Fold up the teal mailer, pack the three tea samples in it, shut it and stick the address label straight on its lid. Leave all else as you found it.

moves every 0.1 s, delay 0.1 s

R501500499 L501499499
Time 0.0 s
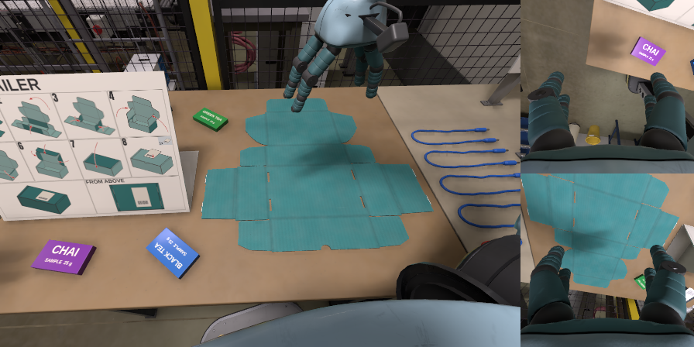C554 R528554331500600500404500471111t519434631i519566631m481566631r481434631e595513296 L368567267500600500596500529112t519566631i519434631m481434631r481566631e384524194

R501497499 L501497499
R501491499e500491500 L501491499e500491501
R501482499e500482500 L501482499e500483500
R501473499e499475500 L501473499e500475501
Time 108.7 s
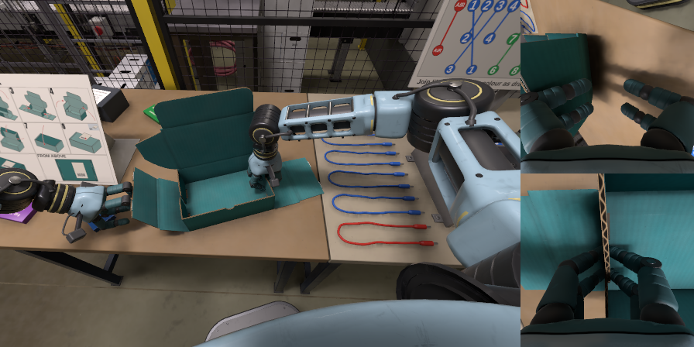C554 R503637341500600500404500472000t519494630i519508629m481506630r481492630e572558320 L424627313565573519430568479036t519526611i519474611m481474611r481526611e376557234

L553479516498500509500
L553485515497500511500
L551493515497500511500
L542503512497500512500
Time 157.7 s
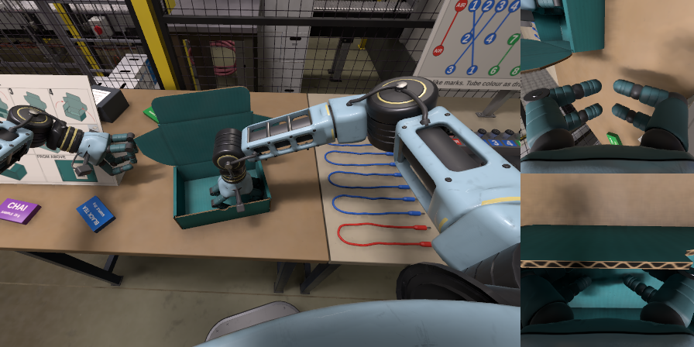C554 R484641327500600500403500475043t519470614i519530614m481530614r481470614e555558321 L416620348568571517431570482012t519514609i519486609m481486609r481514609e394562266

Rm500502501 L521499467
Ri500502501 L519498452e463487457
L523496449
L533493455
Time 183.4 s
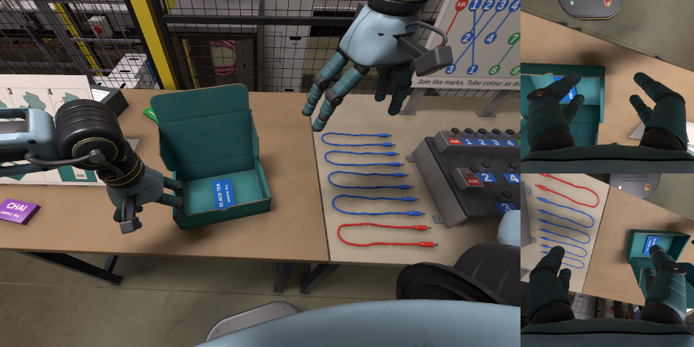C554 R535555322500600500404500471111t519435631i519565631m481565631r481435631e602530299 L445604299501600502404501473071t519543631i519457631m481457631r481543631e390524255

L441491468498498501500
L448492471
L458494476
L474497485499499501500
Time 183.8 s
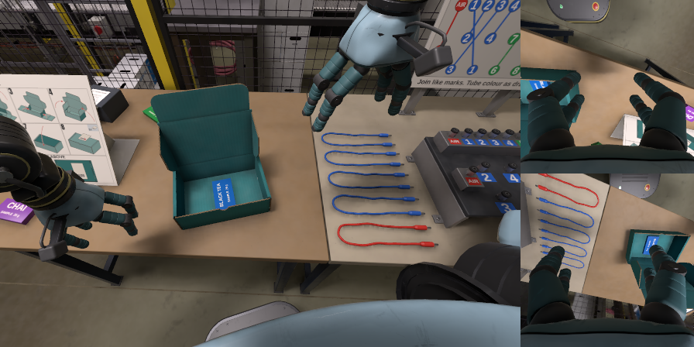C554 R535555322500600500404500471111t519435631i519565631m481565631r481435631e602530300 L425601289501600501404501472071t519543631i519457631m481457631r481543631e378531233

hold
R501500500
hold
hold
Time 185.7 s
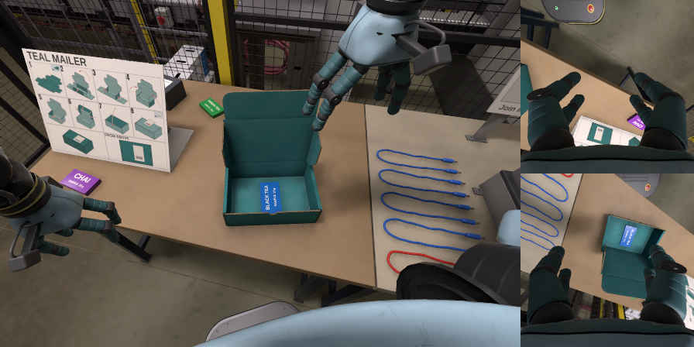C554 R535555322500600500404500471111t519435631i519565631m481565631r481435631e606530296 L420601286500600500404500471071t519543631i519457631m481457631r481543631e378535227

B515522554
B511516540
B506510523
B504503511
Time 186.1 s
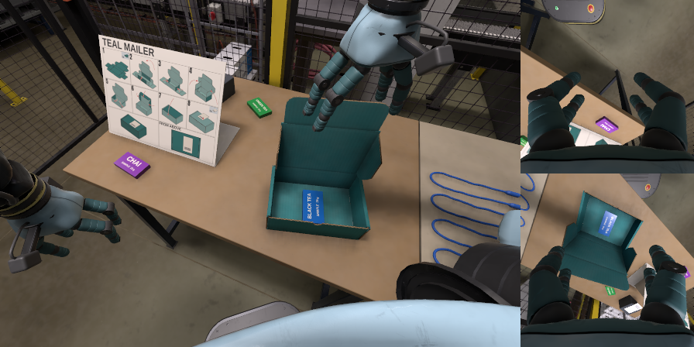C554 R536555322501600500404500471111t519435631i519565631m481565631r481435631e605530298 L421601286501600500404501471071t519543631i519457631m481457631r481543631e378535225

B510498514
B522496527
B534495543
B543494555
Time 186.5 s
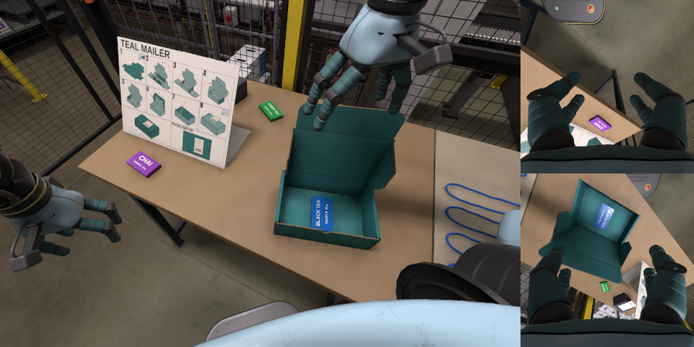C554 R535555323500600500404500471111t519435631i519565631m481565631r481435631e602531299 L420600287500600501404500471071t519543631i519457631m481457631r481543631e375535228

B549494563
R499500500 B551494565
B549494564
B544494558
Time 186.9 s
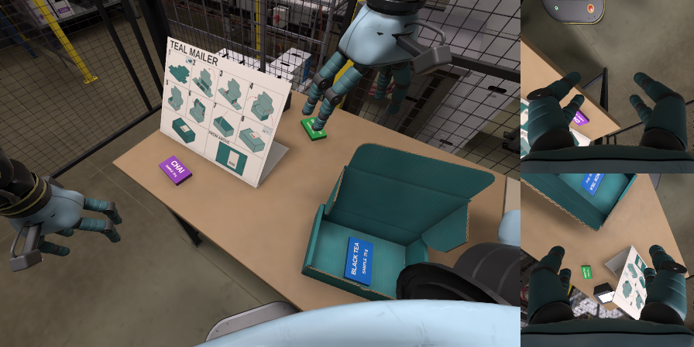C554 R535556322500600499404500471111t519435631i519565631m481565631r481435631e604530294 L420601286500600500404500471071t519543631i519457631m481457631r481543631e376535225

B537495547
B526496533
B514498518
hold
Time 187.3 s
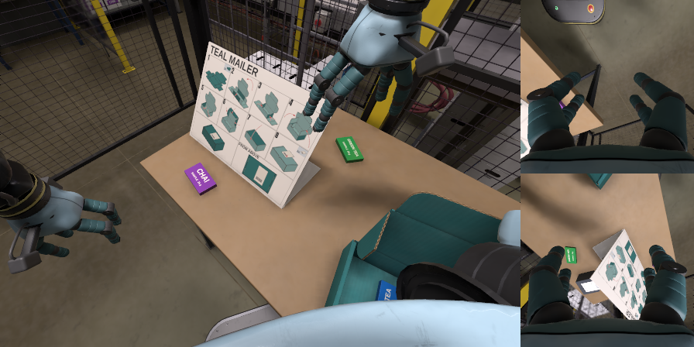C554 R536555321500600499404500471111t519435631i519565631m481565631r481435631e603530296 L421601286500600500404500471071t519543631i519457631m481457631r481543631e376535223

hold
hold
hold
hold
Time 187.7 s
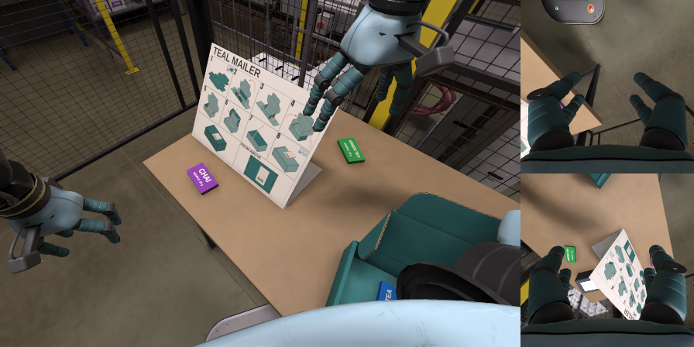C554 R535555322500600500404500471111t519435631i519565631m481565631r481435631e602530300 L420601287500600501404500471071t519543631i519457631m481457631r481543631e375535225

hold
hold
hold
hold
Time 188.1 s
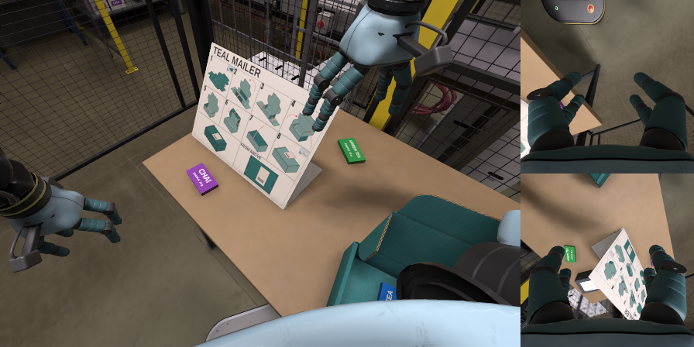C554 R535555322500600500404500471111t519435631i519565631m481565631r481435631e602530300 L420601286500600500404500471071t519543631i519457631m481457631r481543631e376535225

hold
R502502501t500501500i500499500m500499500r500501500 L501500502t500501500i500499500m500499500r500502500
R512511507500501500500t500512500i500489500m500488500r500512500 L508504512500498500500t500502500i500498500m500498500e503497518
R525522515t500512500i500489500 L517508526500495500500r500502500e508493537
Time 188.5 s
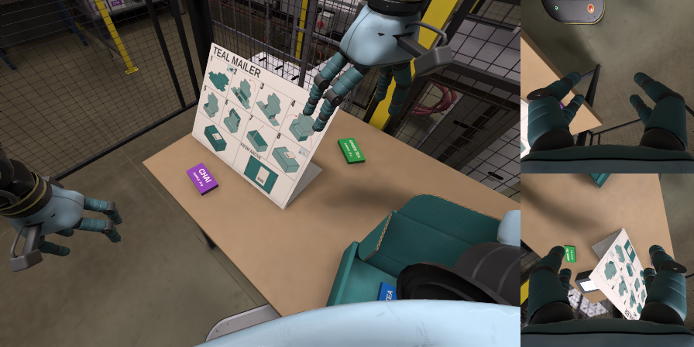C554 R536556322500600500404500471111t519436631i519564631m481564631r481436631e602530300 L421601287500600500404500471071t519544631i519456631m481457631r481543631e376535225

R537534523500502500500t500511500i500489500m500489500r500511500 L526512539500493500500t500501500
R545541528500503500500t500511499i500490499m500490499r500511499 L532514548500492500500
R548544530501503500500t500504500i500491500m500496500r500504500 L534516551501492500500
R548544529501504500500t500505500i500497500m500496500r500504500 L534516552501492500500
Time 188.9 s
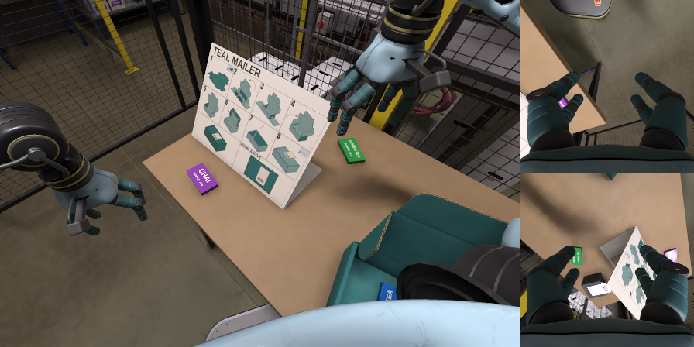C554 R548568330500600499404499473082t519452631i519550631m481550631r481451631e608537295 L429605301500600499407499463074t519545631i519455631m481455631r481545631e380532241

R548544529t500501500m500499500 L533516551502491499500
R548544529501503499500t500510500i500489500m500487500r500514500 L533516551502491499500
R548544530501503499500t500502500i500497500m500497500r500503500 L533516551502491499500
R548544530501504499500t500510500i500485500m500485500r500515500 L533517552501491500500e546509545
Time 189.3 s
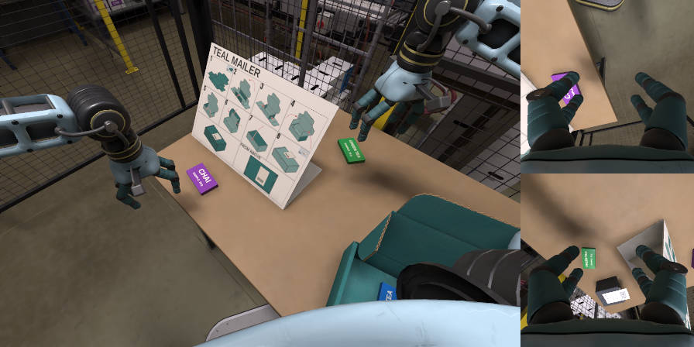C554 R564583341499600499403499477070t519458631i519544632m481543631r481457631e615545287 L440611319500600499411499454074t519545631i519455631m481455631r481545631e391532261

R547544530501504499500t500497500i500503500m500503500r500496500 L533516552502491500500e549512542
R548544530 L532516551502492500500e550514536
R547544530502503499500t500494500i500507499 L528513544502493499500
R544543529502503499500 L522511536502494499500
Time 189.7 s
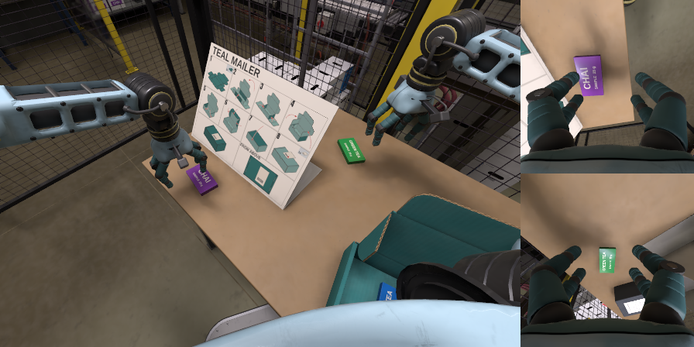C554 R581599352499600498402499480070t519457631i519543632m481543632r481457632e616548285 L451617337500600498417499445074t519545631i519455631m481455631r481545631e408536276

R530540530502503499500 L514507522
R511534531502503499500 L506503510502498500500
R483527532502503499500
R460521532502503499500e470499539 Le501502501
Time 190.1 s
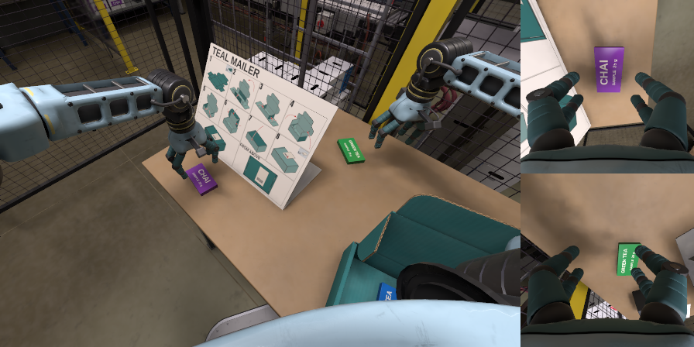C554 R590613363499600499401499484074t519455631i519545631m481545631r481455631e613550289 L456619345500600499419500441074t519545631i519455631m481455631r481545631e417541282

R452516528501503500500
R456511523501503500500
R472506514
R486502506
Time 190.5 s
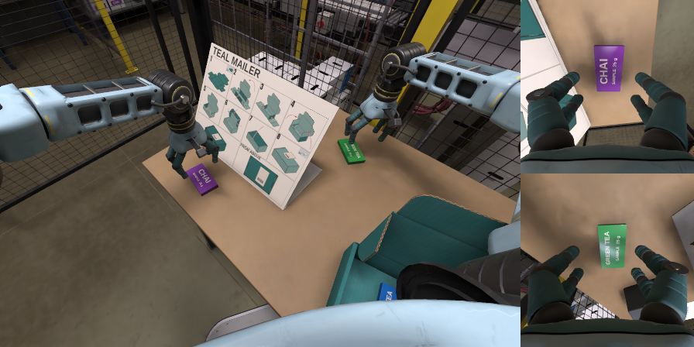C554 R576619372500600499401500487074t519455631i519545631m481545631r481455631e604550301 L456620345500600500419500441074t519545631i519455631m481455631r481545631e418541282

R495499501
hold
hold
hold
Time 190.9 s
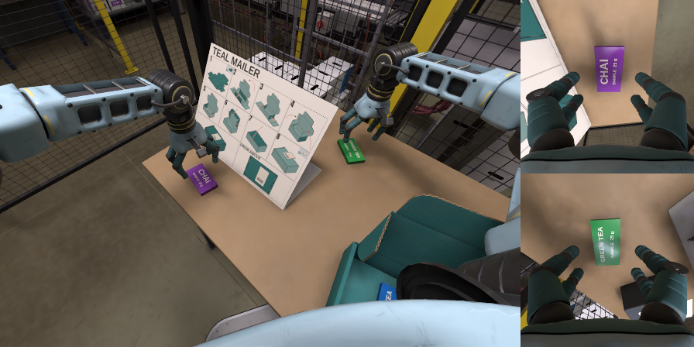C554 R574620374500600499401500488074t519455631i519545631m481545631r481455631e601550303 L456619345500600500419500441074t519545631i519455631m481455631r481545631e417541282

hold
R499499499
R499498499
hold
L498500499
R499499499
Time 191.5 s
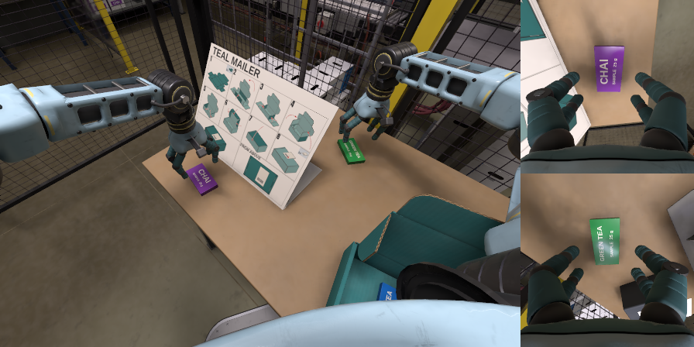C554 R573619374500600500401500488074t519455631i519545631m481545631r481455631e601550303 L456619345500600500419500441074t519545631i519455631m481455631r481545631e417541282

hold
hold
L500499498
Re496491503 Le502501501
Re495484503
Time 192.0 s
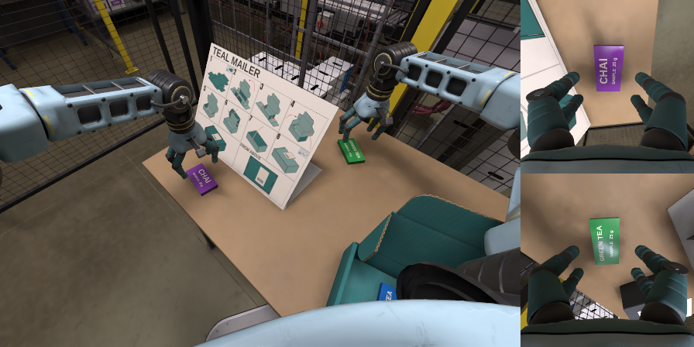C554 R573620374500600500401500488074t519455631i519545631m481545631r481455631e601550304 L456620345500600500419500441074t519545631i519455631m481455631r481545631e417541282

Re493481505
Re492481505
Re491481505
Re490482506
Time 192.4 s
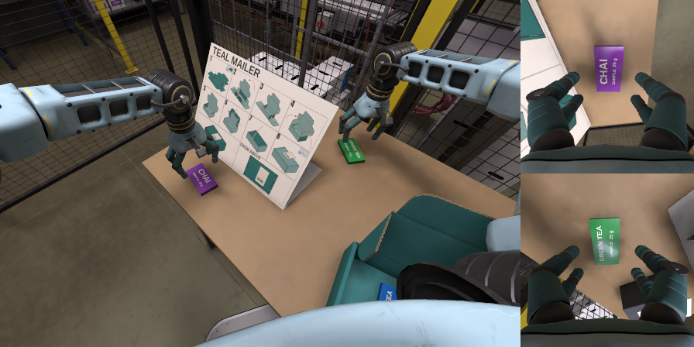C554 R573619374499600500401499488074t519455631i519545631m481545631r481455631e599544304 L456619345500600500419500441074t519545631i519455631m481455631r481545631e417541282

hold
hold
hold
hold
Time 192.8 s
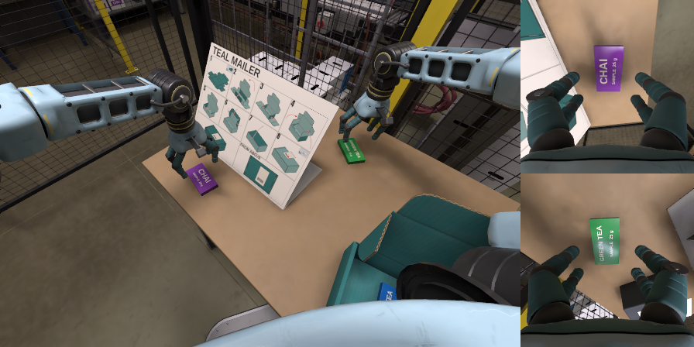C554 R573619374500600500401499488074t519455631i519545631m481545631r481455631e598539305 L456619345500600500419500441074t519545631i519455631m481455631r481545631e417541282

R500510498501498499500 L497511499
R500521498501497499500e498513504 L495522499
R500530499501496499500e496519507 L495531499
R500532499e496522507 L496532500
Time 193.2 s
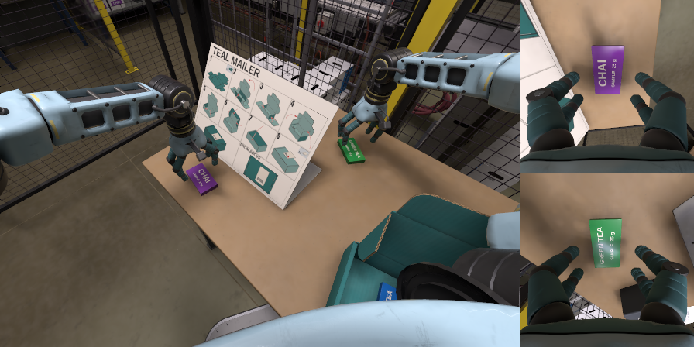C554 R573624374500600500401500486074t519455631i519545631m481545631r481455631e597541306 L455624345500600500419500441074t519545631i519455631m481455631r481545631e418543282

R500533499e496522505 L498533499
R500530498e496521505 L499531498
R500521498 L499521498
hold
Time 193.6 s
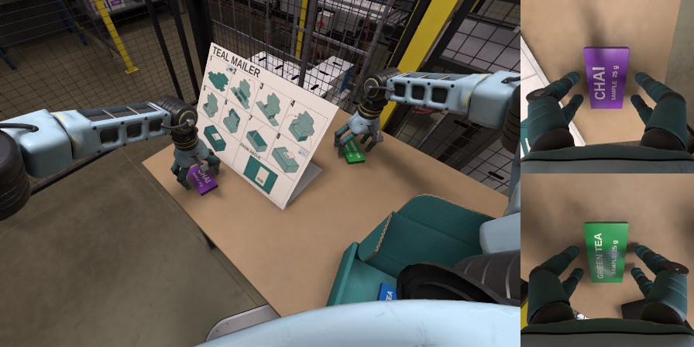C554 R574635374501600500401501484074t519455631i519545631m481545631r481455631e596548307 L454635345500600500419500441074t519545631i519455631m481455631r481545631e419549283

hold
Rt500506500i500494500m500495500r500505500 L500500498t500494500i500506500m500506500r500494500
Rt500512500i500488500m500489500r500511500 Lt500488500i500512500m500512500r500488500
Ri500488500r500511500 Lt500488500i500512500m500512500r500488500
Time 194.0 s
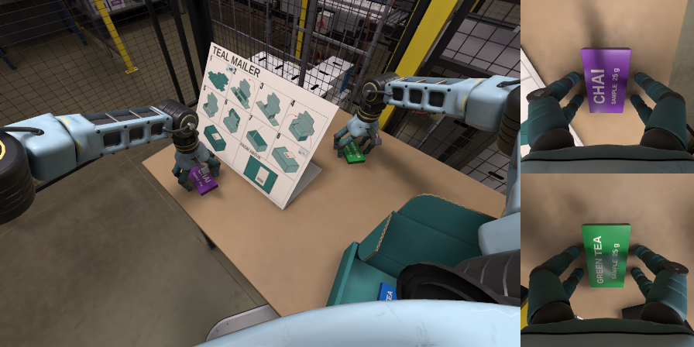C554 R574637374501600501401501484068t519458631i519543631m481543631r481457631e596549307 L454637345500600500419500441069t519542631i519457631m481457631r481542631e420551283

Rt500512500i500488500m500489500r500511500 Lt500488500i500512500m500512500r500488500
Rt500505500i500495500m500495500r500505500 Lt500497500i500504500m500504500r500496500
Rt500501500i500499500m500499500r500501500 Lt500495499i500509499m500508499r500492499
Rt500504499i500493499m500493499r500506499 Lt500492498i500514497m500514497r500487497
Rt500507498i500487498m500488498r500511498
R499496498t500510498i500484497m500485497r500514497 L499497499m500513498r500488498
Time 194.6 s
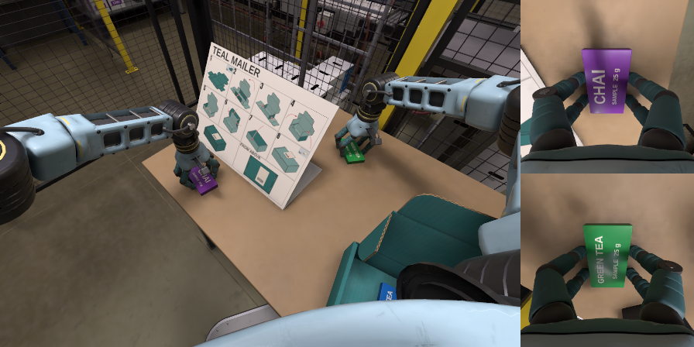C554 R574637374501600501401501484052t519466631i519535631m481535632r481466632e596549307 L454637345500600500419500441051t519533631i519466631m481466631r481533631e420551283

R499484498 L499485499
R499470499 L499470498i500512498
R499460498 L499460498
R499456498 L499457498
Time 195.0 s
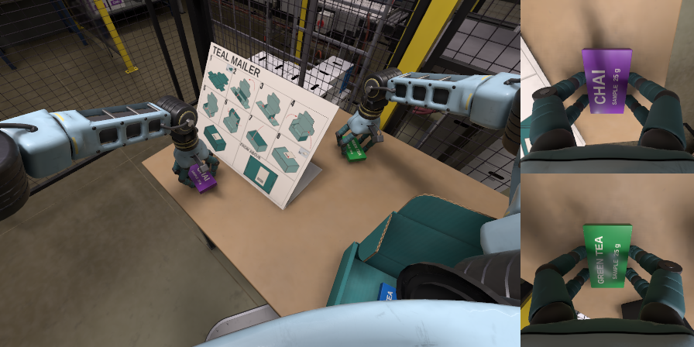C554 R574632374501600501401501484050t519467631i519534631m481534631r481467631e597548306 L454632345500600500419500441051t519533631i519466631m481467631r481533631e419548282

R499456498 L500456499
R499458499 L500458499
R499471499 L500471499
hold
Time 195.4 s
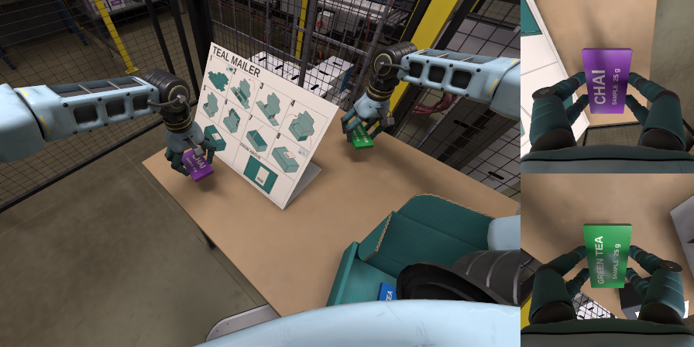C554 R574618374501600501401501484050t519467631i519534631m481534631r481467631e600543304 L454618345500600500419500441051t519533631i519466631m481467631r481533631e416540281

R500495499
L499499499
hold
R499496498 L498498495
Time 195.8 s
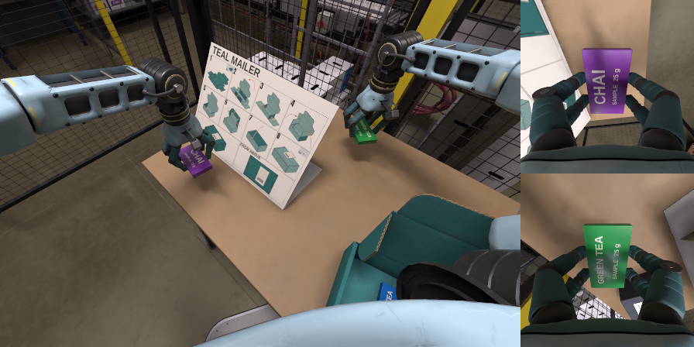C554 R574614374501600501401501484050t519467631i519534631m481534631r481467631e601542303 L454614345500600500419500441051t519533631i519466631m481467631r481533631e416539281

R499481498500499500500 L490495483500502500500
R499464498 L480492467500505500500
R498448497500498500500 L470488452500508500500
R495439494500498500500 L465486443500510500500
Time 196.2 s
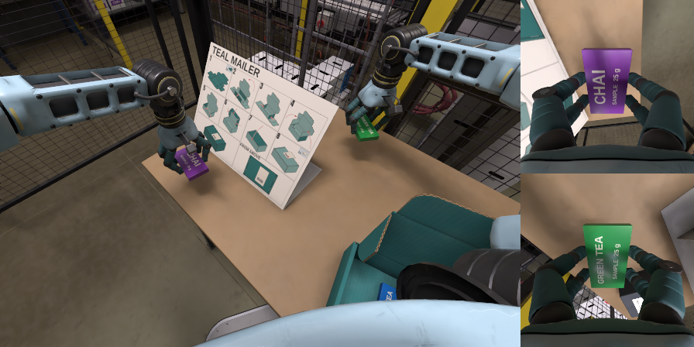C554 R574609374500600500401500483050t519467631i519534631m481534631r481467631e601541302 L451613340500600500418500443051t519533631i519466631m481467631r481533631e411536278

R489440486500497500500e501481495 L463485438499510500500
R482445477 L463485437499511500500
R475453467499498500500 L463485437498511500500e458490447
R469457460499497500500 L463485437498511500500e461495442
